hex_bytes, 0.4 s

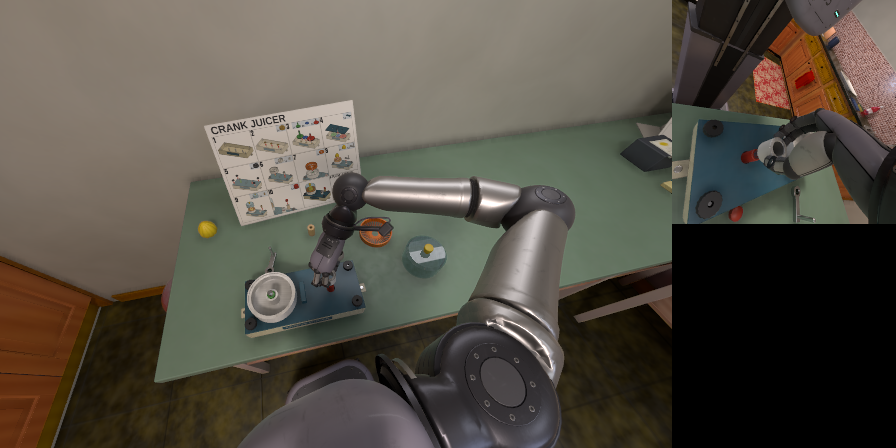R -15 504 214, 0 100 0, -55 0 -84, 23, tips 13 21 104, 20 56 105, 5 56 105, -9 36 47. Base. Head -22 55. Camera 637, 0 82 57, 100 0 0

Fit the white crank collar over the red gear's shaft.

80D7F984A79A7D57ECE76800800800800800800800800800800800800800800800800800
